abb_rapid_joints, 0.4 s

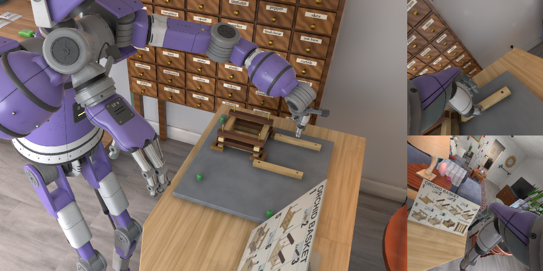R joints 111 51 -60 103 -106 100 -134, 492 -219 434, 0 0 -100, 100 0 0, 96, tips 15 -12 123, 21 106 124, 4 106 125, -13 107 122. L joints 89 47 -96 51 58 -87 116, 513 512 73, -1 -1 -100, 26 -97 0, 29, tips 15 -25 125, 24 -69 125, 6 -69 125, -10 -40 66. Torso joints 515. Base. Camera 882 -581 927, -45 64 -63, 81 59 3
T_ROB_R: MoveAbsJ [110.9,50.9,-59.6,103.0,-106.3,100.3,-134.3], vmax, fine, tool0;
T_ROB_R: g_MoveTo 96.0;
T_ROB_R: Set_thumb [14.9,-12.0,123.1];
T_ROB_R: Set_index [21.1,105.6,124.2];
T_ROB_R: Set_middle [3.9,106.3,125.3];
T_ROB_R: Set_ring [-12.6,106.7,121.6];
T_ROB_L: MoveAbsJ [89.1,46.8,-95.5,51.0,58.2,-86.8,115.7], vmax, fine, tool0;
T_ROB_L: g_MoveTo 28.8;
T_ROB_L: Set_thumb [14.8,-25.0,124.5];
T_ROB_L: Set_index [23.5,-68.7,125.3];
T_ROB_L: Set_middle [6.0,-68.9,125.1];
T_ROB_L: Set_ring [-9.8,-40.5,66.1];
Set_torso [514.8];
Set_base [0.0,0.0,0.0];

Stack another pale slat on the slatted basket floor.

T_ROB_R: MoveAbsJ [110.8,50.8,-59.6,102.8,-106.3,100.2,-134.3], vmax, fine, tool0;
T_ROB_L: MoveAbsJ [88.6,45.3,-95.3,48.2,57.8,-85.5,115.1], vmax, fine, tool0;
T_ROB_L: g_MoveTo 28.9;
T_ROB_L: Set_thumb [14.9,-24.9,124.6];
T_ROB_L: Set_index [23.5,-68.2,125.2];
T_ROB_L: Set_middle [5.9,-68.9,125.1];
T_ROB_L: Set_ring [-9.8,-40.5,66.2];
Set_base [0.0,0.1,0.0];
